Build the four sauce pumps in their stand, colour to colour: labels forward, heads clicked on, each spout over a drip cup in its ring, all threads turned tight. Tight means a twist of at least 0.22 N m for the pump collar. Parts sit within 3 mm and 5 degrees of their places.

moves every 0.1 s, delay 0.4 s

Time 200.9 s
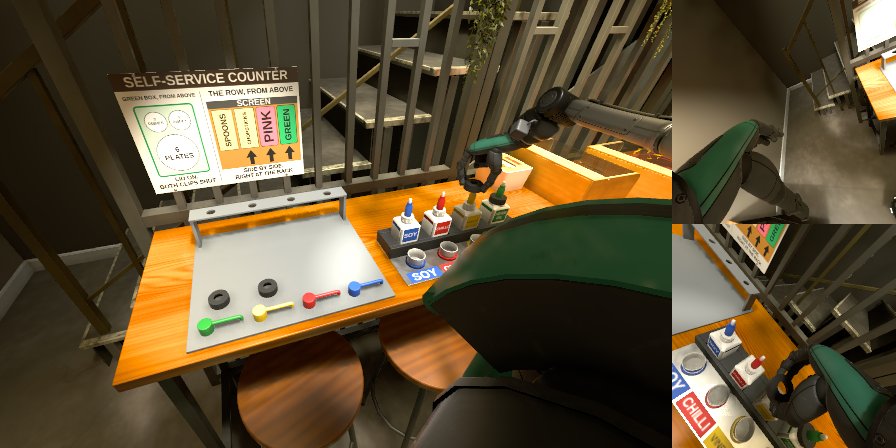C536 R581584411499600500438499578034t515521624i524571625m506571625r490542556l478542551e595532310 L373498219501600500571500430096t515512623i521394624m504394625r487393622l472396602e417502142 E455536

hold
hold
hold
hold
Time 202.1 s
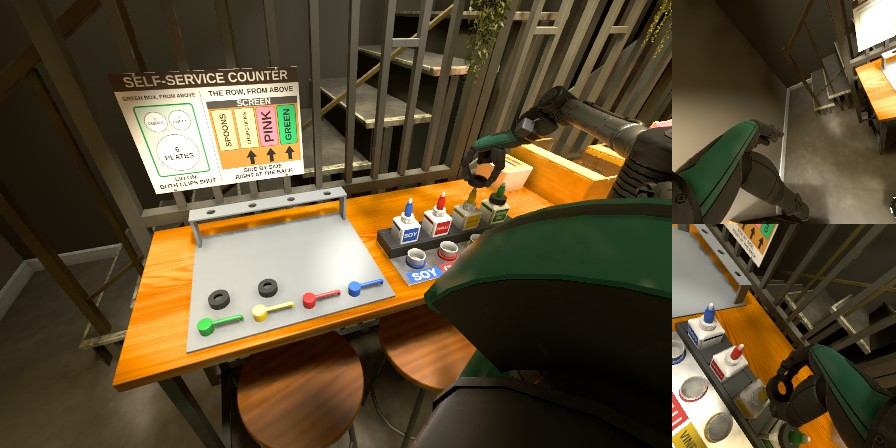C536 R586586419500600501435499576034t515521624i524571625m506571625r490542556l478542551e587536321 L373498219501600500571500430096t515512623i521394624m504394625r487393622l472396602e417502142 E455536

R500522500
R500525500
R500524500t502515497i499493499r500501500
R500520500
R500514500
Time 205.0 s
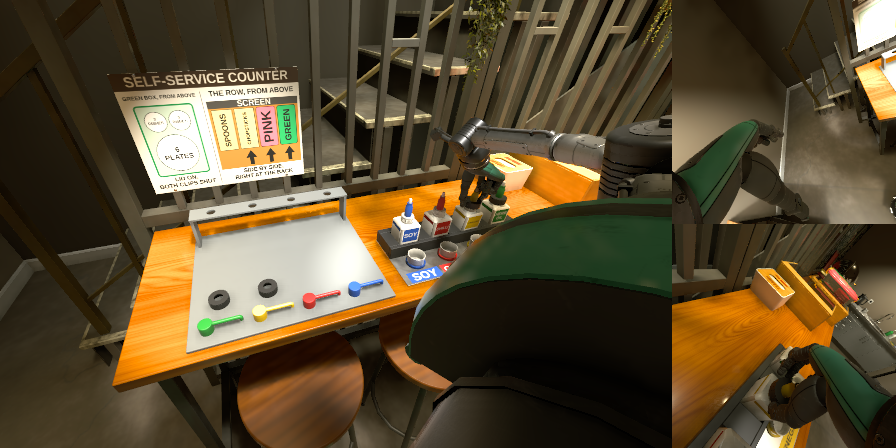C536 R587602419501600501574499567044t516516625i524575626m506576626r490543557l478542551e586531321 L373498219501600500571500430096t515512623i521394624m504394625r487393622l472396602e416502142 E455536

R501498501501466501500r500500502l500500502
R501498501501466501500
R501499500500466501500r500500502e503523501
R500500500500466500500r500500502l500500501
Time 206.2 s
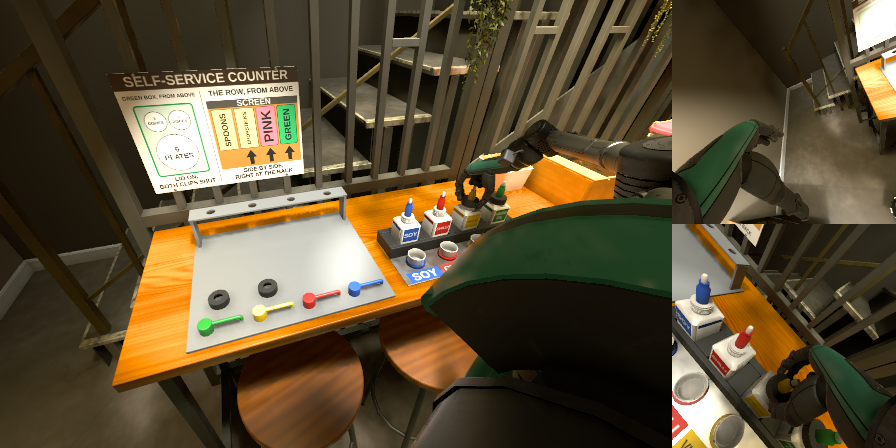C536 R586602419499600500443499582037t516520625i524573626m506572626r490540566l479539560e587538320 L373498219501600500571500430096t515512623i521394624m504394625r487393622l472396602e417502141 E455536

R499499501501534500500t503516497i499493499m500493498r500500497l501500497e499486499
R499499501501534500500t503512497r500500497
R499499501501535500500r500500497l501501497
R500500501501542500500t503514497i499492498r500500497
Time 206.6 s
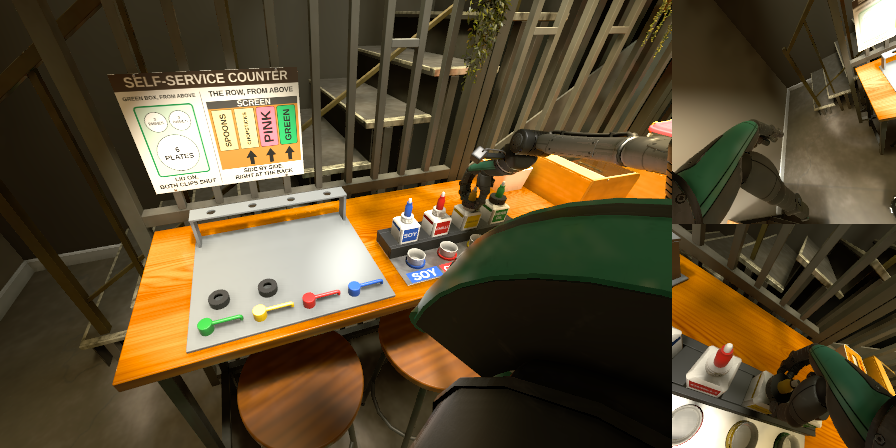C536 R587602419500600500489500599035t514521625i524572625m506571625r490540565l479539559e592531315 L373498219500600500571500430096t515512623i521394624m504394625r487393622l472396602e416502142 E455536

R501500501501551500500t503516497i499492498m500493498r500500497l500500498
R501499501501556500500r500500497l500500498
R501499501500556499500t502513498i499493499m500494499
R501500500500549499500t501505499i500497499m500498499r500500501l500501500
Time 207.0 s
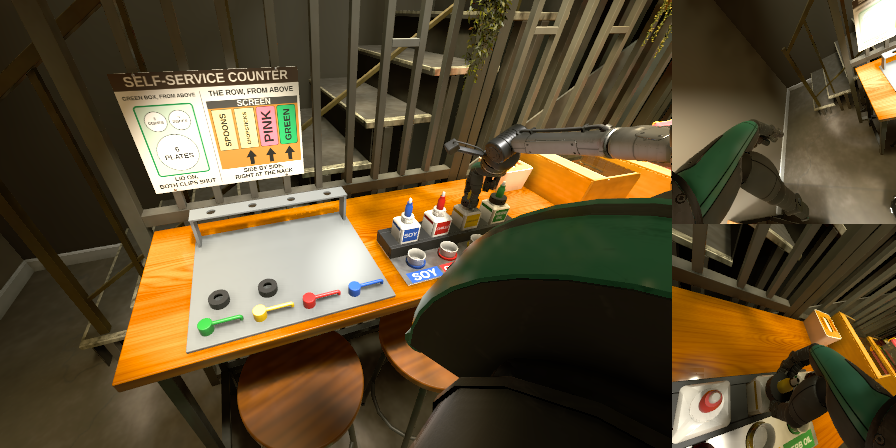C536 R586602419500600500539500592034t515521624i524571626m506570625r490540561l479539556e591527315 L373498219500600500571500430096t515512623i521394624m504394625r487393622l472396602e417502142 E455536

R500501499500538499500t500499500i500501500m500501500l500500501
R500501498500511500500t500499500
R500501498499482500500t500499500i500502500m500502500
R501499498499461500500t501498500i500503500m500503500
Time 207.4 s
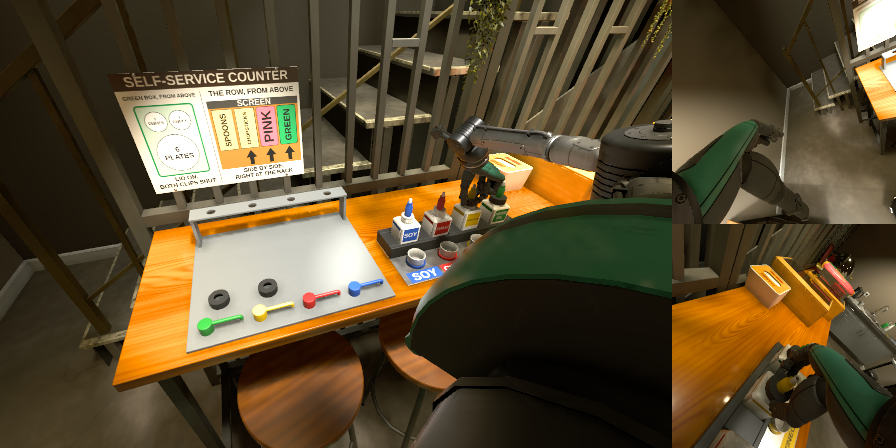C536 R587602419500600501593499538034t515521624i524571626m506570626r490540558l479540553e583536325 L373498219500600500571500430096t515512623i521394624m504394625r487393622l472396602e417502142 E455536

R500500499499450500500t500495500i500506500m500506500r500500501l501500501e529466471
R500500499499445501500m500506500r500500502l500500502
R499500499499444501500i499502500m500504500l500499503
R499500499499451501500t500501500r500500502
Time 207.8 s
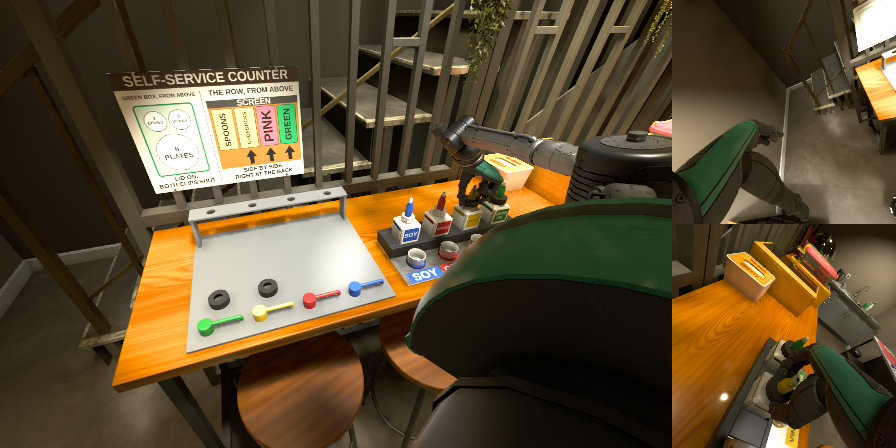C536 R587602419501600501593499536039t515519624i524573626m506572626r491540560l479540554e580540327 L373498219501600500571500430096t515512623i521394624m504394625r487393622l472396602e417502142 E455536

R500499500500460501500r500500502l500500502
R501499501500465501500r500500502l500500502
R502499500500467501500r500500502
R501500500500467501500
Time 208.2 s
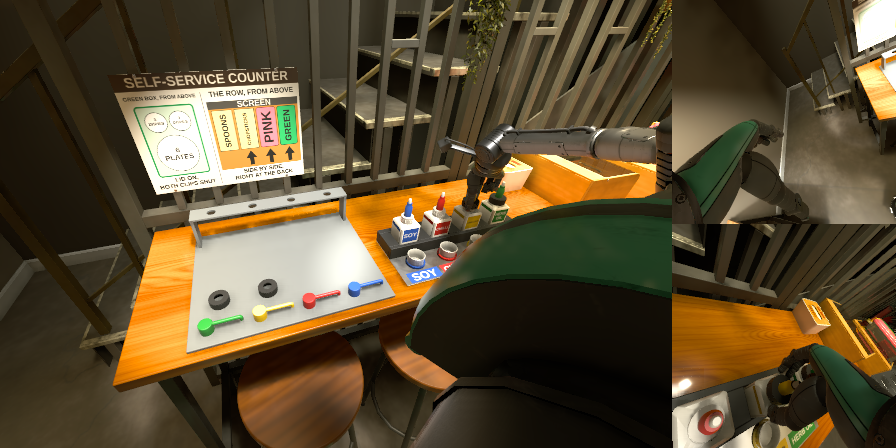C536 R586603419500600500533500594048t515514624i524578626m506578626r491540562l479539557e591527316 L373498219501600500571500430096t515512623i521394624m504394625r487393622l472396602e417502142 E455536

R500500500500466500500r499500502
R499500501500465500500t500504500i500495500m500495500
R499500501500465501500t500505500m500494500
R498499500500470501500t500505500i500495500m500494500
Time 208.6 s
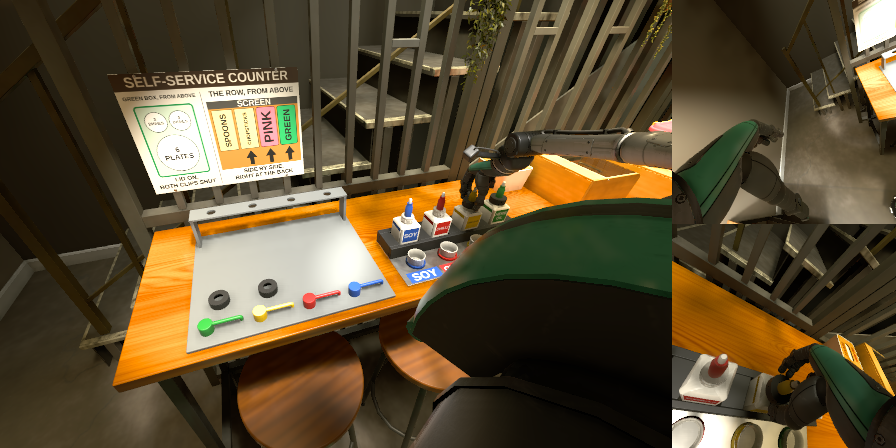C536 R587602419500600500490500599047t515516624i523578626m506578626r491540565l478539559e592529314 L373498219501600500571500430096t515512623i521394624m504394625r487393622l472396602e417502142 E455536

R499499500501483500500t500504500i500495500m500494500
R500499500t500499500i500494500m500494500
R500499499500499500500t500504499i500498499m500498499
Rt500511498i500497499m500498498r500501498l501501498
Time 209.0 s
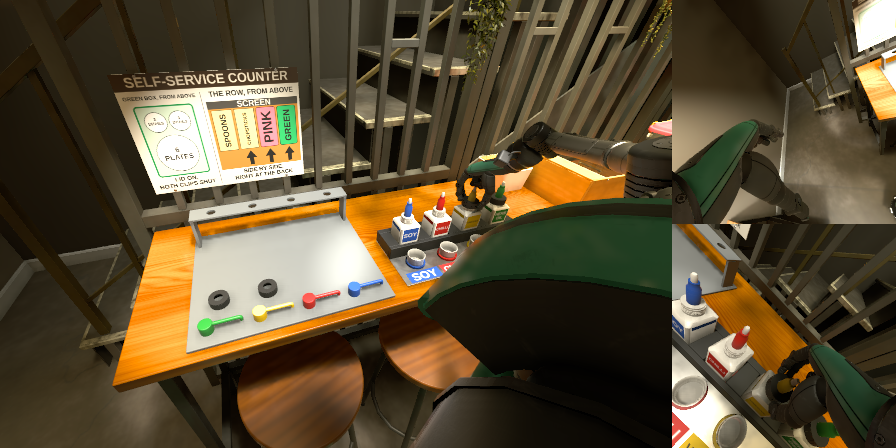C536 R586602419499600500439499580038t515519624i523573626m506573626r490540566l478539559e586538322 L373498219501600500571500430096t515512623i521394624m504394625r487393622l472396602e416502142 E455536

Rt501518497i499496499m500496498r500500497
Rt500516497i499494499m500494498l501501497
Ri499492498m500492498r500500497
R500500500500508500500i499491498r500500497l500500498
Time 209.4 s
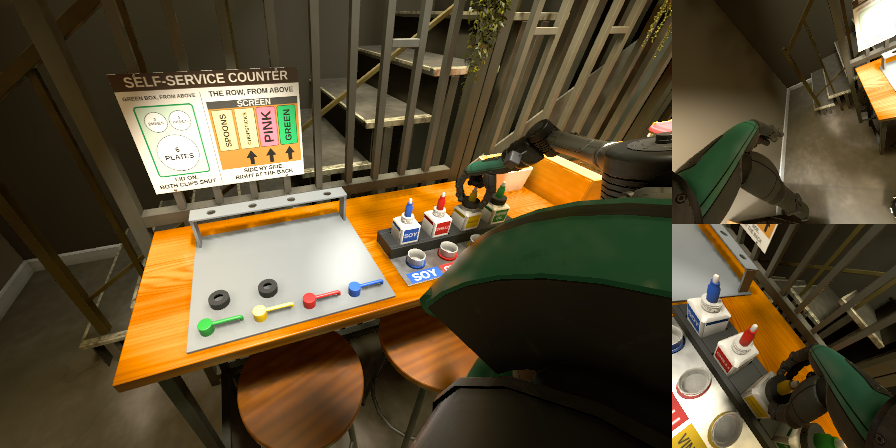C536 R586602419499600501435499576037t516518624i524571625m506570626r490540566l478539559e585539323 L373498219501600500571500430096t515512623i521394624m504394625r487393622l472396602e417502142 E455536

R501500500500522499500r500500497l500500498
R502500499500532499500r500500497l500500498
R501500499500534500500e514486482
R500499500501534500500t502515497r500501497l500501498
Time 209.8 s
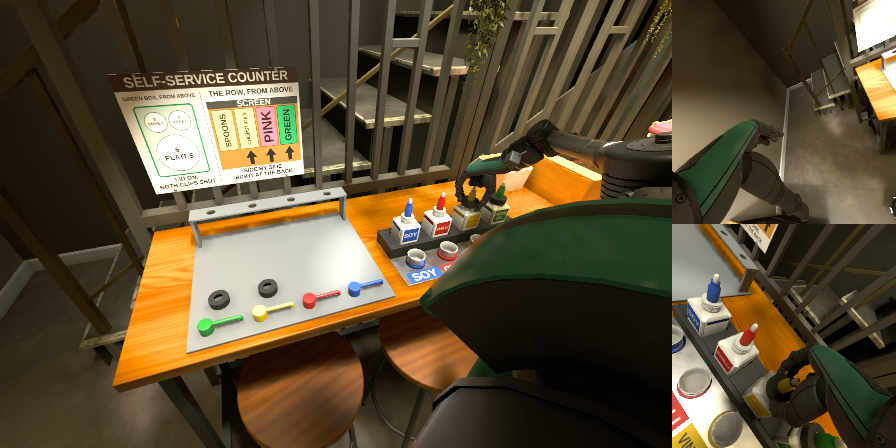C536 R586602419499600500439499579034t515521624i524571625m506571625r490540562l479540556e586538322 L373498219501600500571500430096t515512623i521394624m504394625r487393622l472396602e417502142 E455536

R499499501501534500500
R499499501500534500500
R499500501500534500500r500501499l500501498
R500500500501535500500
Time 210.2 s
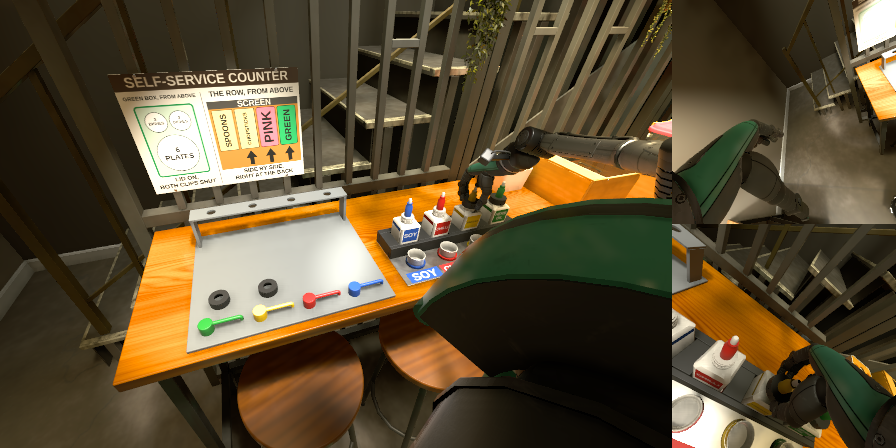C536 R587602419500600500476500597035t514521624i524571625m506571625r490540559l478540554e592533315 L373498219501600500571500430096t515512623i521394624m504394625r487393622l472396602e417502142 E455536

R501500500501543500500
R501499501501551500500r500501499
R501499501501556499500
R501500501500556499500t502512498i499494499m500494498
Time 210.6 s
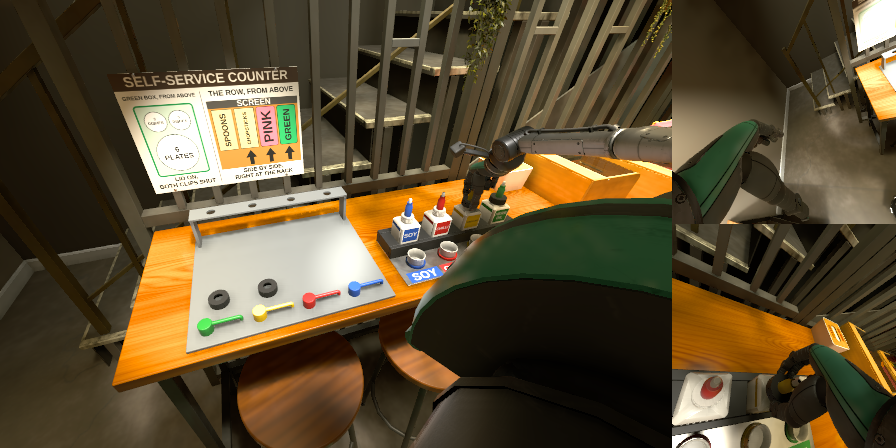C536 R586603419500600500525500597034t515521624i524571625m506571625r490541557l478542551e591527314 L373498219500600500571500430096t515512623i521394624m504394625r487393622l472396602e417502142 E455536

R501501500500549500500t501505499i500498499m500498499
R500501499500538500500t500499500i500501500m500501500r500499501
R500500499499511499500t500499500i500501500m500501500
R500500499499482499500t500499500i500502500m500502500
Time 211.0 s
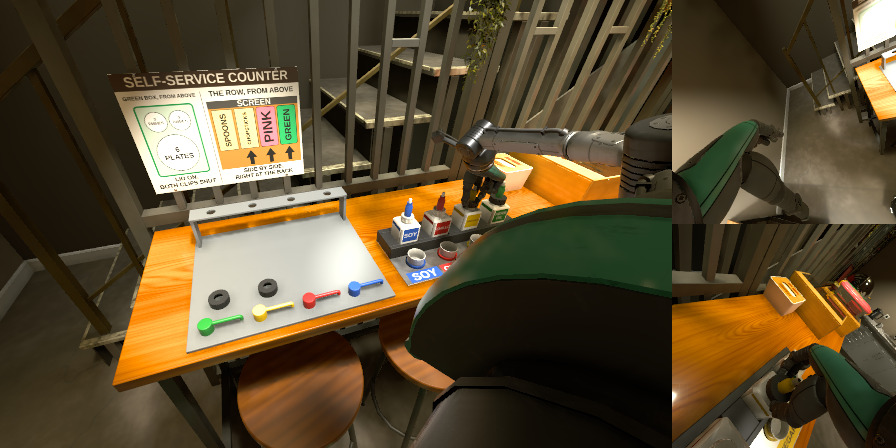C536 R587602419500600501584499555035t515521624i524571625m506571625r490542556l478542551e586532322 L373498219500600500571500430096t515512623i521394624m504394625r487393622l472396602e417502142 E455536

R501500498500461500500t500498500i500503500m500502500
R500500498499449501500t500496500i500505500m500506500r500500501l500500501e530464471
R500500498499444501500t501496500r500500503l500498504
R499500499499445501500t501498500r500499503l501497504
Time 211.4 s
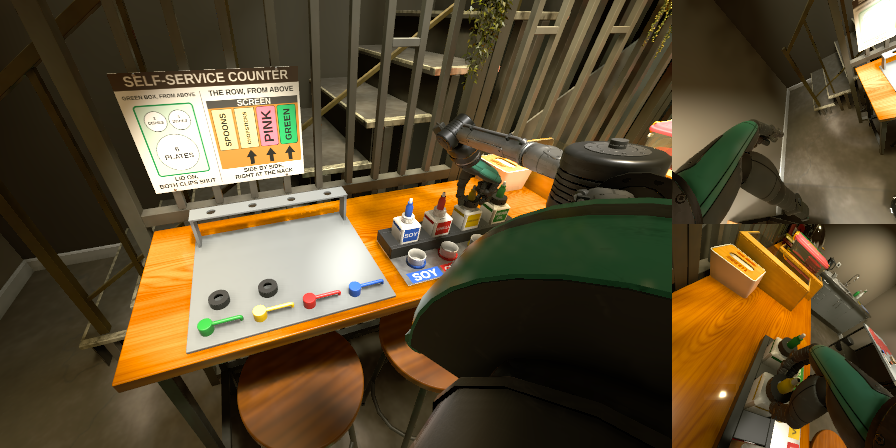C536 R587603419501600501596499529039t514519624i524572625m506572626r490541557l478542551e580541327 L373498219501600500571500430096t515512623i521394624m504394625r487393622l472396602e417502141 E455536

R499500500499452501500t501500500m500501500r500499506l501499504
R500499501500460501500t500501500l501500502
R501499500500465501500r500500504l500500502
R501499500500466501500l500500502
